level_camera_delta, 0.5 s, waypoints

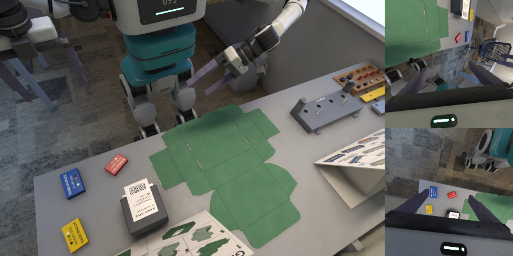R -337 418 392, 0 100 0, 87 0 49, 128. L 59 531 523, -73 65 -20, -53 -73 -43, 128. Base. Camera 749, 5 83 55, 100 -6 0

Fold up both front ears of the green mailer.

R500500500 L643600569514505432500
